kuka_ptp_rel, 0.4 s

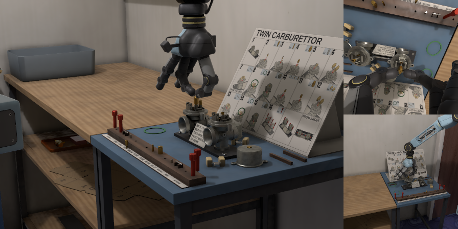R joints 4 46 26 92 -25 49 -55, 772 166 919, 0 -1 -100, 7 100 -1, 12, tips 0 -19 158, 30 125 157, 0 16 160, -30 122 159. Torso joints 510. Base. Camera -172 -953 1232, 59 77 -24, 79 -62 -3

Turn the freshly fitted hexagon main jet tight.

PTP_REL {A1 5.57, A2 2.86, A3 8.93, A4 -0.08, A5 -8.67, A6 2.59, A7 -34.98}
GRIP(12.2)
